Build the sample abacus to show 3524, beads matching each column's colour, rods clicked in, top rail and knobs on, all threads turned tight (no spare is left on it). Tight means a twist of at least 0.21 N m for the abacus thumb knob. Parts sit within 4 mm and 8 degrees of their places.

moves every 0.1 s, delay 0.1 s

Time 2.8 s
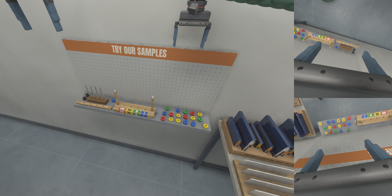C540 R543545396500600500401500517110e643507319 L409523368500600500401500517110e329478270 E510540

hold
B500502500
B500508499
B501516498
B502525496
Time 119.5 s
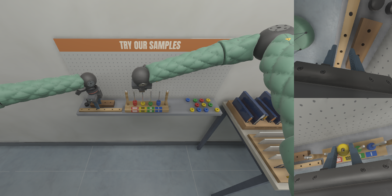C544 R490625402500582557600500501031e609539360 L414656392501600500499500600034e325572307 E500544

R501526499e494518504
R501539499e492528505
R501546499e491533505 Le504504505
R501544499e490531505 Le504500505
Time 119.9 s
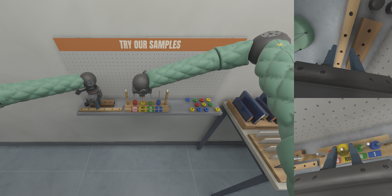C544 R490636402499582557600500501031e608545361 L414655392501600500499500600034e325571307 E500544

R501536498e491526504 Le504501505
R501524499e494520502
R501513498501500500510e494512502
hold
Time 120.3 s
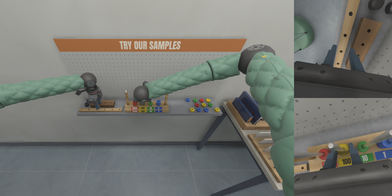C544 R490654402500582557600500501031e605557362 L414657392501600500499500600034e325572307 E500544

R501500499
hold
R501497495
R501493487
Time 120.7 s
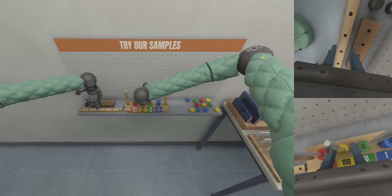C544 R490655402500582558600500501041e605557363 L414656392501600500499500600034e325572307 E500544

R502488479
R505483472e507495498
R518485474e517492494
R535490485e532494487
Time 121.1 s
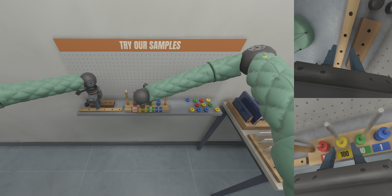C544 R491651395500582558600500501041e607555362 L414656392501600500499500600034e325572307 E500544

R549496494e544496481
R557499498e547495476
R558500500e549493473
R559499500e550495469
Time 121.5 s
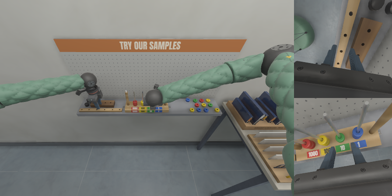C544 R508649391499582558600500501041e624552354 L415656392501600500499500600034e325572307 E500544

R557498500e548497467
R558499501e546495465
R558501507e542495465
R556505514e537498467
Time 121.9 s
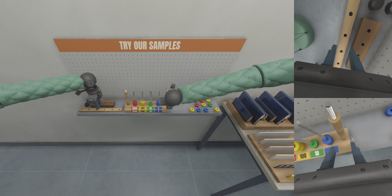C544 R529649392499582558600500501041e645549339 L414656392501600500499500600034e324572307 E500544

R551507522e527499474
R548510529e520500480
R545511533e513502486
R543511535e510506489
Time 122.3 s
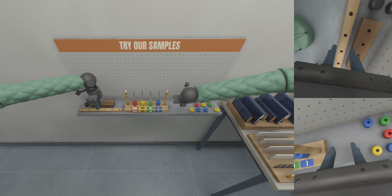C544 R554652401499582557600500501041e658549327 L414656392500600500499500600034e324572307 E500544

R541510534e511516488
R537509529
R529506522
R520503516
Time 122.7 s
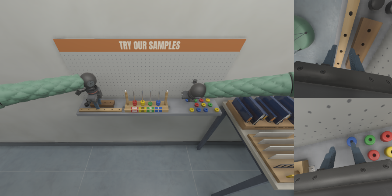C544 R571657415500582557600500501041e664553320 L414656392500600500499500600034e324572307 E500544

R510501508
R503500502
hold
hold
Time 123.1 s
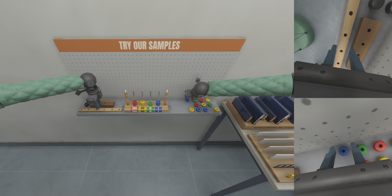C544 R576658420500582557600500501041e665553319 L414656392500600500499500600034e324572307 E500544

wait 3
R499498499
hold
hold
R500499499
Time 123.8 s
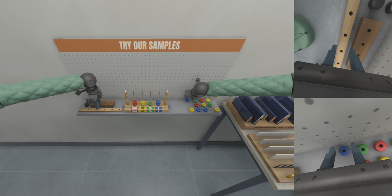C544 R576658420500582558600500501041e664553319 L414656392500600500499500600034e324572307 E500544

hold
R500500499
R500507499
R500516499
R501518499e493509509
R501515498e492506510
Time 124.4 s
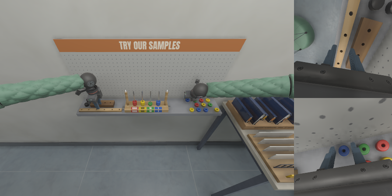C544 R576662420500582558600500501041e664555320 L414656392500600500499500600034e324572307 E500544

R500508498e494505508 Le504503505
hold
hold
R501499499500500500485
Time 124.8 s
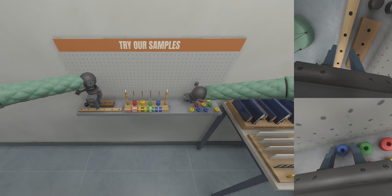C544 R576666420500582558600500501041e663557321 L414656392500600500499500600034e324572306 E500544

hold
hold
R500499499
R500497499
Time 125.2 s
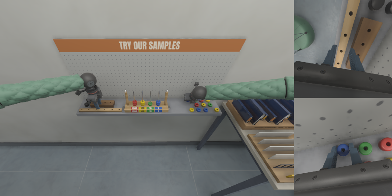C544 R576666420500582558600500501031e663557321 L414656392500600500499500600034e324572307 E500544

R500490499500500500492
R499480498
R492466495e499486503
R482456492e497480504
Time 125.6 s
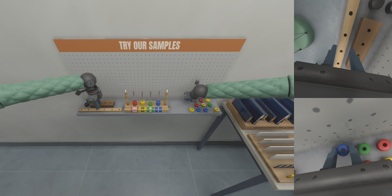C544 R576661419500582558600500501031e664556320 L414656392500600500499500600034e324572307 E500544

R472455489e492481509 Le504502506
R465458485e489484513
R461457484e486483516
R461457484e483482518
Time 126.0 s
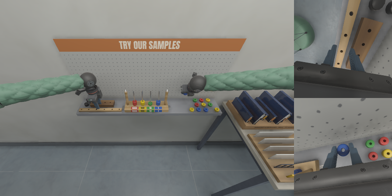C544 R563643415499582558600500501031e663547321 L414656392500600500499500600034e324572307 E500544

R462458484e484482517
R461458483e481482519
R460458484e478481521
R458463485e474482524
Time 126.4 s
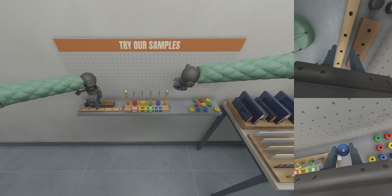C544 R547625408500582558600500501031e657539326 L414656392500600500499500600034e324572307 E500544

R452476487e465488531
R447489490e458495537
R453506494e460504535
R462517496500500501500e464511530
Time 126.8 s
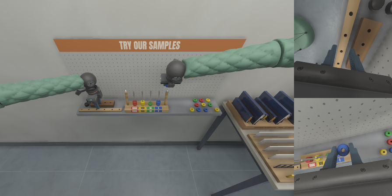C544 R527618404500582557600500501031e645533338 L414656392501600500499500600034e324572307 E500544

R477518497
R488512497
R496505497
R499501498
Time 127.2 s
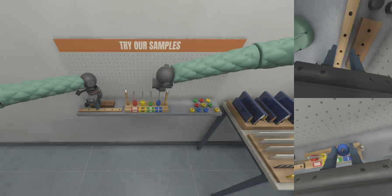C544 R518625402499582557600500501031e635537346 L414656392501600500499500600034e325572307 E500544

hold
hold
R501503500
R501508499
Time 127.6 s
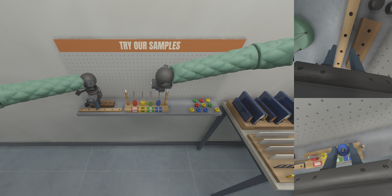C544 R517625403499582557600500501031e634537347 L414656392501600500499500600034e324572307 E500544

R501513499
R501517499e492511506
R501528499e492518507
R500537499e492523508
